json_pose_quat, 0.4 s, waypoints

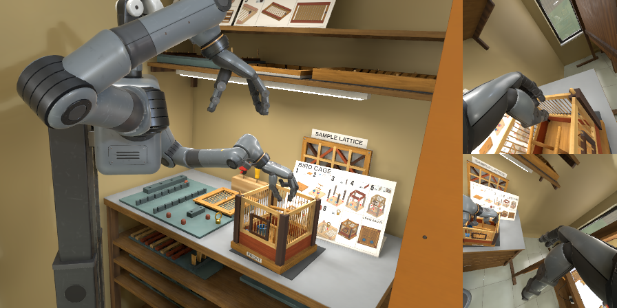R 301 -241 1440, 0 0 -100, 100 0 0, 96, tips 17 -13 122, 29 106 123, 6 107 125, -18 107 121. L 559 35 1081, 22 -9 -97, -90 36 -24, 18, tips 17 -29 123, 25 -65 125, 6 -64 124, -13 -40 67. Camera 94 -1092 1588, 22 93 -29, 98 -21 6
{"right": {"position": [0.301, -0.241, 1.440], "rotation": [0.000, -0.707, -0.707, 0.000], "gripper": 0.096, "thumb": [0.017, -0.013, 0.122], "index": [0.029, 0.106, 0.123], "middle": [0.006, 0.107, 0.125], "ring": [-0.018, 0.107, 0.121]}, "left": {"position": [0.559, 0.035, 1.081], "rotation": [0.065, -0.558, 0.821, -0.100], "gripper": 0.018, "thumb": [0.017, -0.029, 0.123], "index": [0.025, -0.065, 0.125], "middle": [0.006, -0.064, 0.124], "ring": [-0.013, -0.040, 0.067]}}

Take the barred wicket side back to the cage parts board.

{"right": {"rotation": [0.000, -0.707, -0.708, 0.000], "index": [0.029, 0.106, 0.124]}, "left": {"position": [0.523, 0.044, 1.083], "rotation": [0.070, -0.724, 0.683, -0.066]}}
